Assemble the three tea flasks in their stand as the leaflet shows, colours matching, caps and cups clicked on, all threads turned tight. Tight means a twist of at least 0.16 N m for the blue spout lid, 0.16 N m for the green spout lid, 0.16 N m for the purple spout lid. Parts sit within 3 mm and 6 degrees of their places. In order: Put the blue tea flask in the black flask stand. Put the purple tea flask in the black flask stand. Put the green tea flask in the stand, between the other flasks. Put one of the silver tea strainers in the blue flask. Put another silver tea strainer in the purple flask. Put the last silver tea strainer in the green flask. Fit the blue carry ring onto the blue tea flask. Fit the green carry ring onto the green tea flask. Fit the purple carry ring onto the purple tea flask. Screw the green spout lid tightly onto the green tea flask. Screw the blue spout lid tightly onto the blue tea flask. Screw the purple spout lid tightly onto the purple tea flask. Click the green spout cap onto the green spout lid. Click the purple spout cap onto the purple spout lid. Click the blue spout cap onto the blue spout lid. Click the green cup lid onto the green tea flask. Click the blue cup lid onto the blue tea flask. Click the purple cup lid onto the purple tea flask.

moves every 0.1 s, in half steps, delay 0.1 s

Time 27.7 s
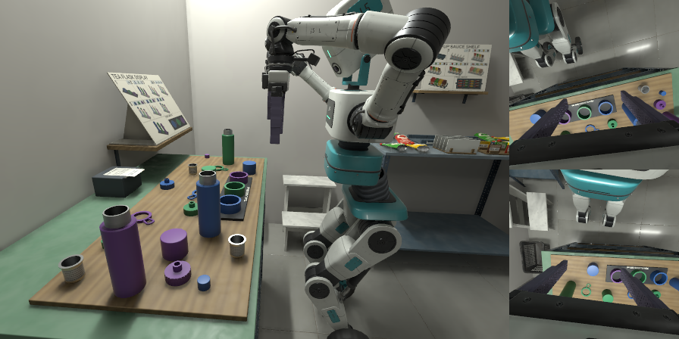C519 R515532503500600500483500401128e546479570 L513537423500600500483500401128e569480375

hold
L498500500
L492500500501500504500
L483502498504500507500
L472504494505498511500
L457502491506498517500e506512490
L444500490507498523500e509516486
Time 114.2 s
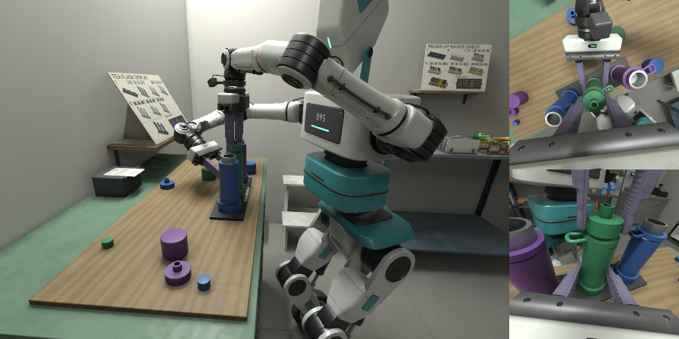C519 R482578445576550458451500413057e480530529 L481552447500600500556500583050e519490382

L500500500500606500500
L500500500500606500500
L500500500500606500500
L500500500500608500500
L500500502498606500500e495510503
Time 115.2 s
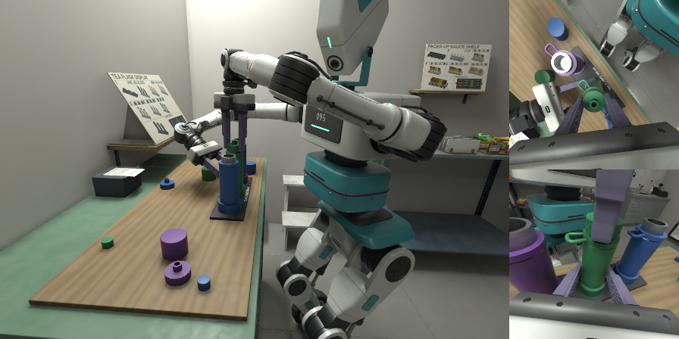C519 R482578445576550458451500413057e480529529 L480552446500600500582500442050e515498381

hold
L500500500500500500510
L500500500500500500508
hold
hold
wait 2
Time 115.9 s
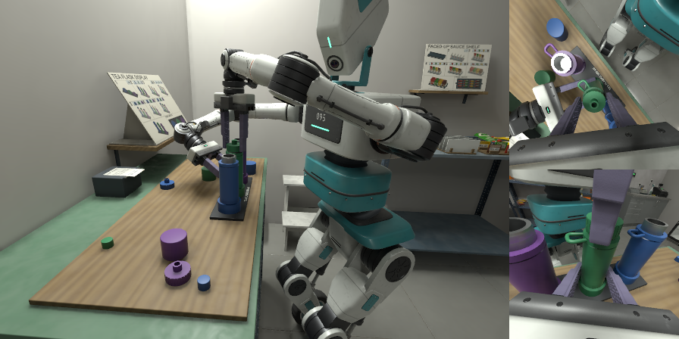C519 R482578445576550458451500413057e480530529 L480552447500600500581500442058e515498381

L500500500500494500500
L500500500500466500500
L500500500500436500500
L500500500500412500500
L500500500500400500500
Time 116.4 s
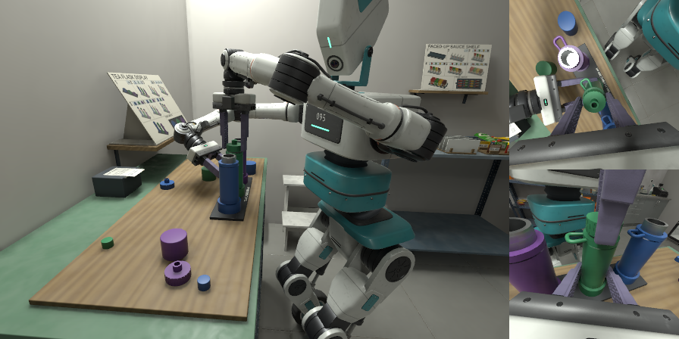C519 R482578445576550458451500413057e480530529 L480552447500600500596500473058e516496382

L500498500500396502500
L500500500500394502500
L500500500502394500500e513476501
L500500500502394500500
L500498500500394500500
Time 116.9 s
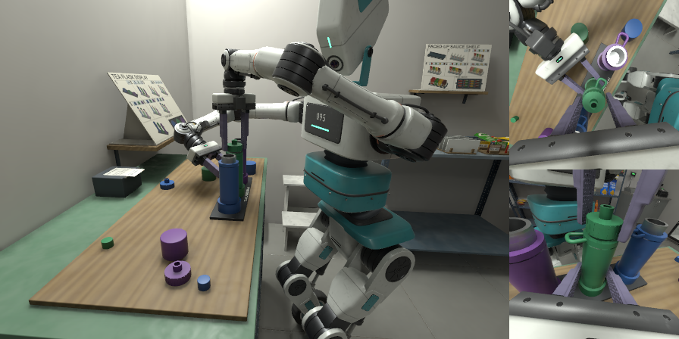C519 R482578445576550458451500413057e480530529 L480552447500600500575500566058e519491382

L500500500500394500500
L500500500500394500500
L500500500500396500500
L500500500500406500500
L500500500500422500500
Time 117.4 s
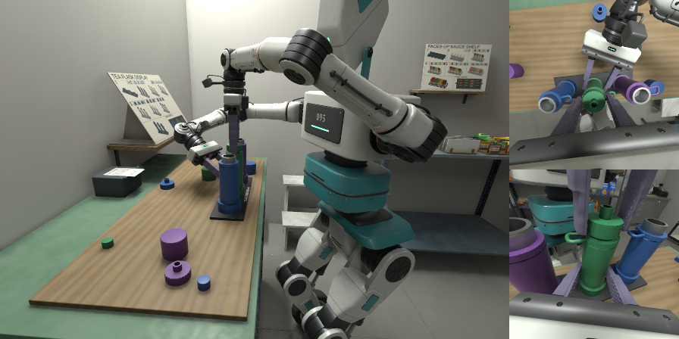C519 R482578445576550458451500413057e480530529 L480552447500600500493500600058e521487383

L500500500500454500500
L500500500500484500500
hold
L500500500500502500487
hold
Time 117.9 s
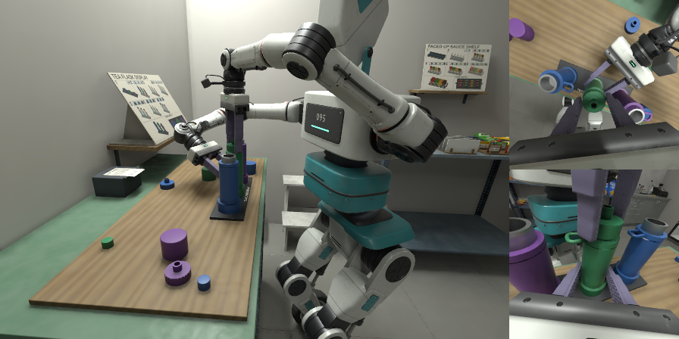C519 R482578445576550458451500413057e480530529 L480552447500600500457500590058e522485384

L502500500500500500500
hold
hold
hold
L498500500500506500500
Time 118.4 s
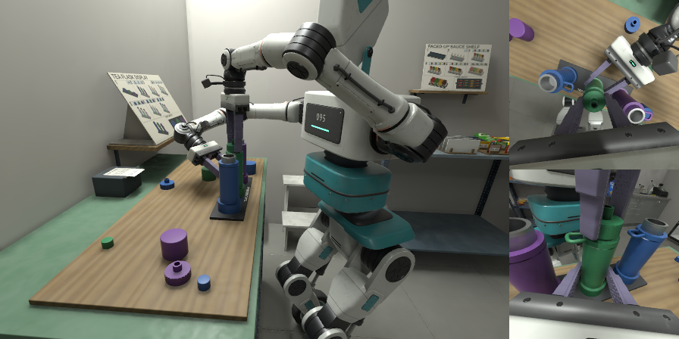C519 R482578445576550458451500413057e480530529 L481552447500600500457500590050e522485384

L500500500500534500495
L500500500500566500500
L500500500500590500500
L500500500500602500500
L500500500500606500500
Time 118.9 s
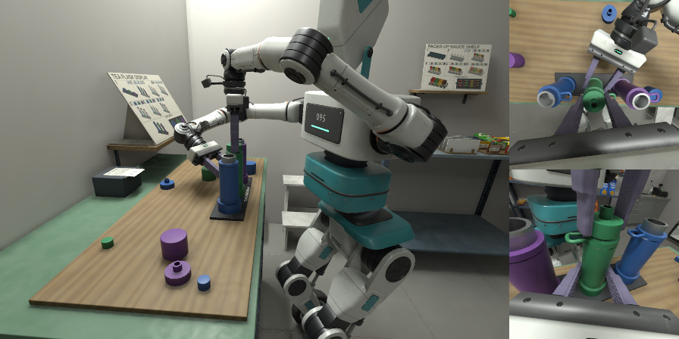C519 R482578445576550458451500413057e480530529 L481552447500600500510500599050e520489382

L500500500500608500500
L500500500500608500500e491514496
L500500500500608500500
L500500500500608500500
L500500500500608500500
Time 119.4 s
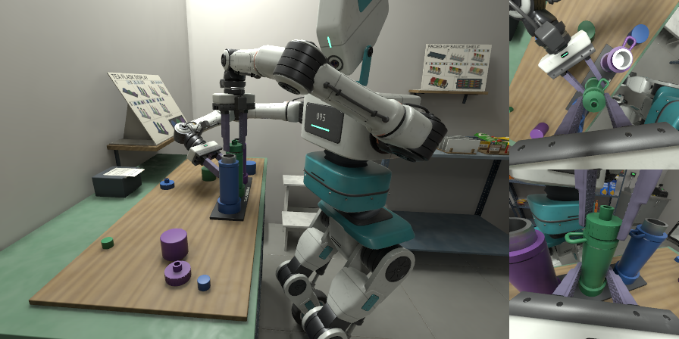C519 R482578445576550458451500413057e480529529 L481552447500600500586500551050e517493381

L500500500500606500500
L500500500500606500500
L500500500500608498500
L500500502500608500500
L500500502500608500500
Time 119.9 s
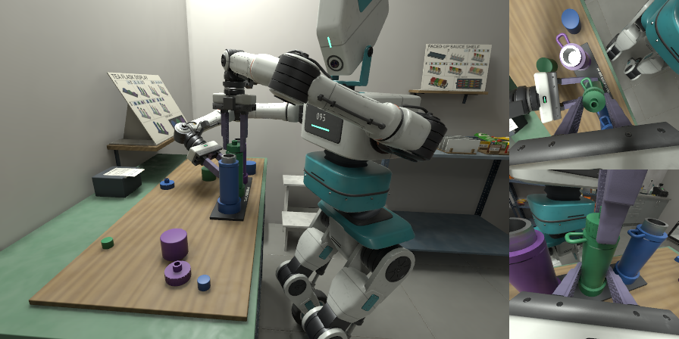C519 R482578445576550458451500413057e480529529 L480552446500600500588500453050e515498381

L500500500500608500500
L500500500500608500500
L500500500500608500500e502492502
L500500502500608500500
L500500500498602500500
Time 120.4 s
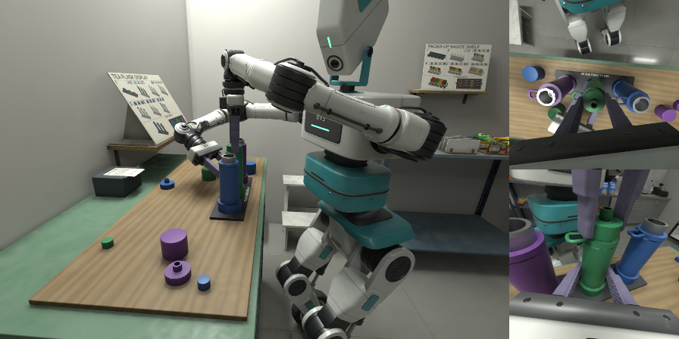C519 R482578445576550458451500413057e480529529 L480552446500600500505500400050e514500381

L500500500500580500500
L502500500500556500500
L502500500500530500500
L500500502
hold
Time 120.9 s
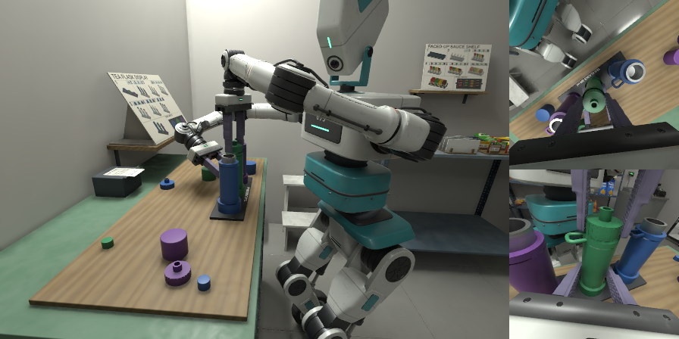C519 R482578445575550457450500413057e480530530 L480552446500600500446500416051e514502381

hold
R502500500500498502515 L500500500500504500516
hold
L500500500500502500500
hold
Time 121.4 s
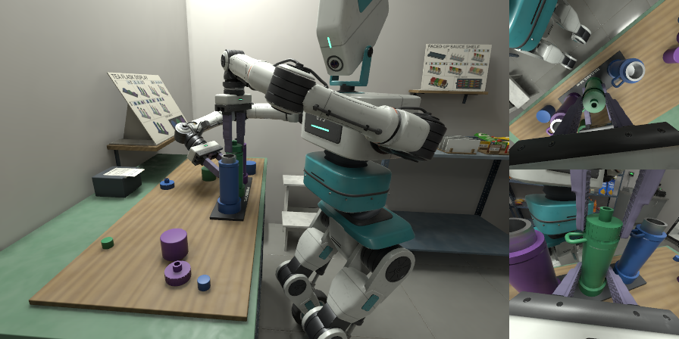C519 R482578445575550457450500413065e480530530 L480552447500600500444500417062e514502381

R498500500502498500500 L500500500
hold
hold
hold
R480492513500500502500 L502474498500496498500
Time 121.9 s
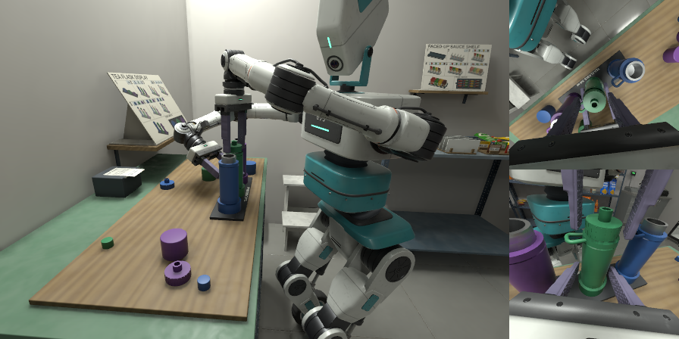C519 R482578445576550458451500413072e480529529 L480552447500600500444500417066e514502381

R457484526501500506500 L505448493497488497505e517456511
R444476533504500507500 L517434482494466491500e532428507
R444468533506500509500 L535432472493444485500e537426502
R453450527507500513500 L556444467495430479500e529446481
R463438518510500518500 L575464469497422476500e521470456
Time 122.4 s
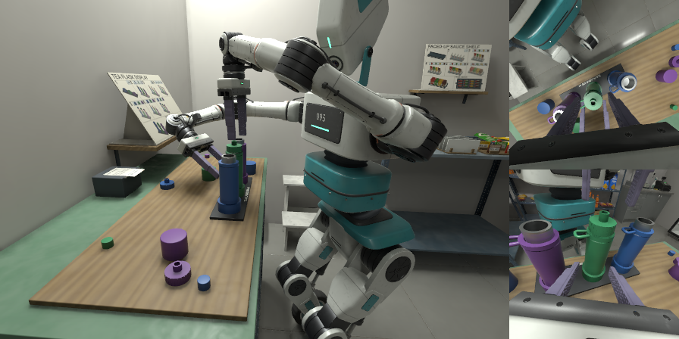C519 R471573452573555459451500413072e479526527 L484539443507600497466500406066e519489383

R466448514513498520500 L588480472498418474500e518484433
R462470512513494520500 L591490474502416473500e522490415
R443502512514488528500 L580498474509416474500e531496397
R424526517518484535500 L568504473513416475500e541504387
R410538518520482543500 L543508470517416476500e548514383
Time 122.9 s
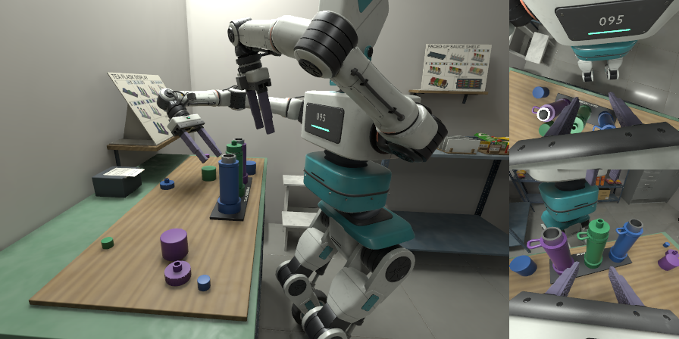C519 R457564456559575471457500410072e477515518 L509534435528595517550501413071e529484357

R400546520521480549500 L517512466520418479500e558524383
R394548519519478551500 L487518458523418483500e565532387
R394548519517478551500 L461524451524418487500e573538396
R400546518515480550500 L439530446525418491500e578542407
R409542516512482546500 L428534442525418494500e582544418
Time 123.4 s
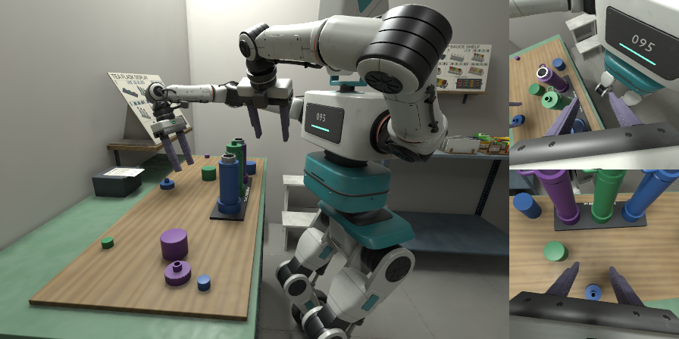C519 R432575461528596492473500404072e476512507 L508538425517584551595501468071e544490333

R430530509508486535500 L426542441527416500500
R454520506503490524500 L431554439526418505500
R476512503 L449570444520426508500
L467582454517436511500
R498502500500500502500 L479582480517460511500e535522484
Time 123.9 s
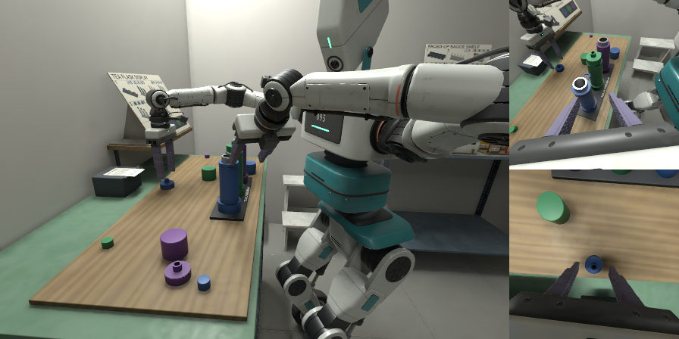C519 R416582463501600500484500401072e476512507 L489554408464568564587500549071e571505313

L485578505514484509500e497520495
L484574520512494510500e475530497
L479564527512498510500e460544503
L470546541510500508500e446546506
L462532551508500507500e436550514
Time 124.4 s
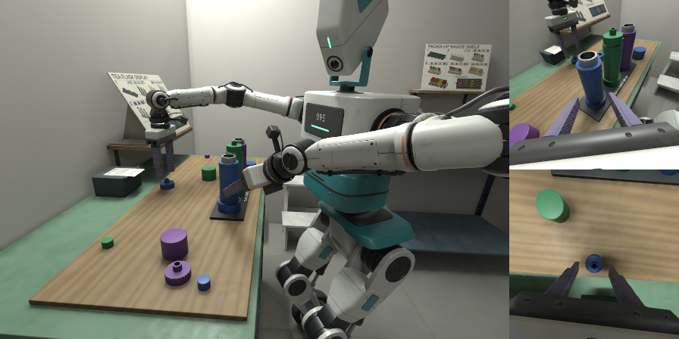C519 R416582463500600500484500401072e476512508 L485573410450556567580500560071e567512312

L464522549505500505500e446552514
L469514537505500505500e458546515
L482506520
hold
L498498498
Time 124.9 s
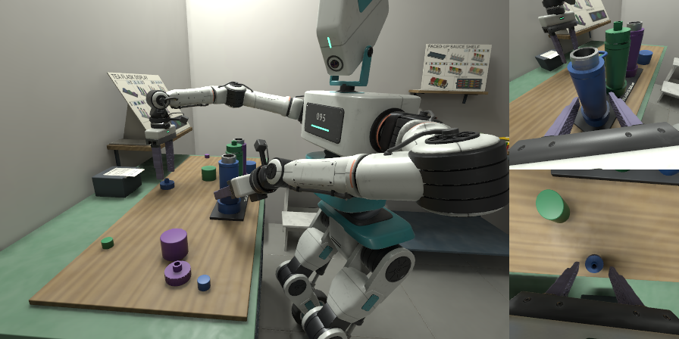C519 R416582463500600500484500401072e476512508 L477579421448550570580500560071e554523316

hold
R500504500
R500520500
R500536500
R500544502
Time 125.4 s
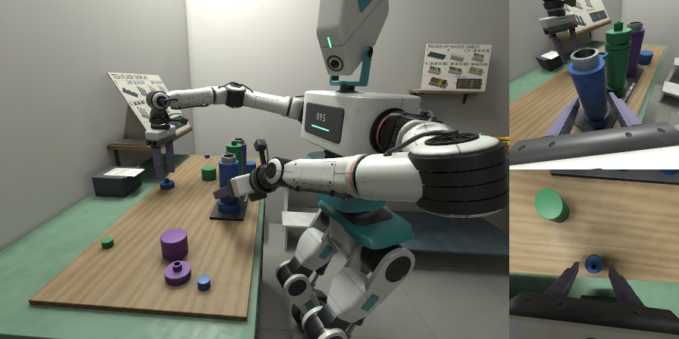C519 R416584463500600500484500401072e476513508 L477578421448550570580500560071e554523315

R500540500
R500532500
R500520500
R500510500
hold
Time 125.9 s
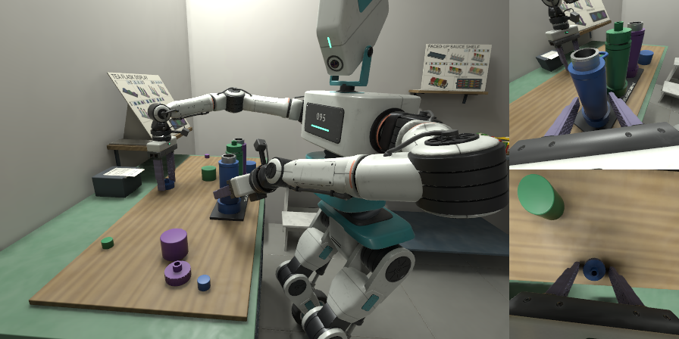C519 R416593463500600500484500401072e475517508 L477578421448550570580500560071e554523315

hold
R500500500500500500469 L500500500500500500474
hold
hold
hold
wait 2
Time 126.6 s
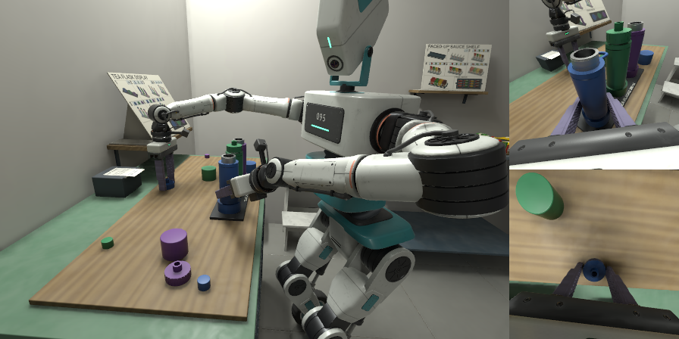C519 R416594463500600500484500401051e475517508 L477578421448550570580500560057e554523315

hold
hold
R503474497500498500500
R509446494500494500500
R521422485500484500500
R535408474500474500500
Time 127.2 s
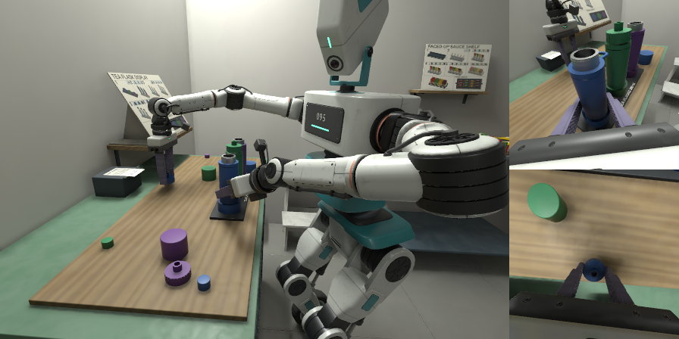C519 R417586462500600500488500401051e476515509 L477578421448550570580500560057e554523315

R551402462500462500500
R564408455500452498500
R573418449500444498500e513452495
R578426444502440498500
R583432439502436498500
